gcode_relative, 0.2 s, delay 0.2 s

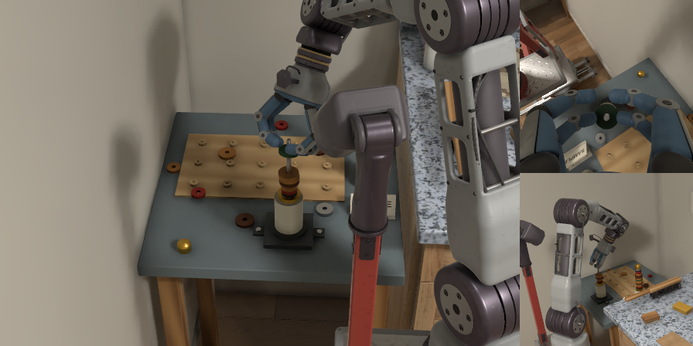R 599 318 200, -50 28 -82, 50 87 0, 15, tips 19 -20 129, 18 11 128, -18 21 131, -18 -22 130. Camera -563 249 1118, 77 7 -64, 8 -100 -2

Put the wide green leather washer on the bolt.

G91 G1 X-0.1 Y0.1 Z-12.5 A0.0 B0.0 C0.0 S14.7
